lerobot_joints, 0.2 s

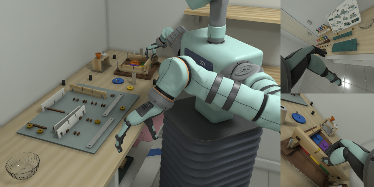R joints -46 36 77 66 107 -77 -28, -101 -765 94, 4 -4 -100, 74 -67 6, 5, tips 13 32 105, 18 49 105, 4 50 105. L joints 70 87 -42 113 108 -94 74, 483 315 362, 0 0 -100, -100 0 0, 81, tips 13 10 103, 18 -89 104, 3 -90 105. Torso joints 295. Base. Camera 738 865 828, -38 -79 -48, -91 42 2
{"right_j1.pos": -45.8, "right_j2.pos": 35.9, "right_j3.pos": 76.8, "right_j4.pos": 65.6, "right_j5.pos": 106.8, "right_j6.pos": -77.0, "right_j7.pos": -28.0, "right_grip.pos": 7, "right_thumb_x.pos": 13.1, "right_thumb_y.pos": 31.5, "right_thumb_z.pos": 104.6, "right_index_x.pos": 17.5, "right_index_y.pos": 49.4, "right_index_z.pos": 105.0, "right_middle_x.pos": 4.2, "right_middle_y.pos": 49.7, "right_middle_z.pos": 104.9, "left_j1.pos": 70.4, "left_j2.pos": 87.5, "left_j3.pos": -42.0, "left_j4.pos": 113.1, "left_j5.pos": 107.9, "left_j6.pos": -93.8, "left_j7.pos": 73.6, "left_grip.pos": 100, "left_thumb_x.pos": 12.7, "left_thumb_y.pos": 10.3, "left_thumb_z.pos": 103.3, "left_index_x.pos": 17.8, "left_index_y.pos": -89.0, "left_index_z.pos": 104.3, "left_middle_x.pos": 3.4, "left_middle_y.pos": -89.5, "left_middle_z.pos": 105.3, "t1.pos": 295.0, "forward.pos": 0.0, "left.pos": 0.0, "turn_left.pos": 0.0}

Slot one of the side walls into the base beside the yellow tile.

{"right_j1.pos": -45.2, "right_j2.pos": 35.8, "right_j3.pos": 76.5, "right_j4.pos": 64.9, "right_j5.pos": 106.4, "right_j6.pos": -76.6, "right_j7.pos": -28.7, "right_grip.pos": 0, "right_thumb_x.pos": 13.7, "right_thumb_y.pos": 44.4, "right_thumb_z.pos": 100.2, "right_index_x.pos": 17.7, "right_index_y.pos": 41.8, "right_index_z.pos": 102.6, "right_middle_x.pos": 4.2, "right_middle_y.pos": 45.1, "right_middle_z.pos": 103.0, "left_j1.pos": 70.4, "left_j2.pos": 87.5, "left_j3.pos": -42.0, "left_j4.pos": 113.1, "left_j5.pos": 107.9, "left_j6.pos": -93.8, "left_j7.pos": 73.6, "left_grip.pos": 100, "left_thumb_x.pos": 12.7, "left_thumb_y.pos": 10.3, "left_thumb_z.pos": 103.3, "left_index_x.pos": 17.8, "left_index_y.pos": -89.0, "left_index_z.pos": 104.3, "left_middle_x.pos": 3.4, "left_middle_y.pos": -89.5, "left_middle_z.pos": 105.3, "t1.pos": 295.0, "forward.pos": 0.1, "left.pos": 0.1, "turn_left.pos": 0.0}
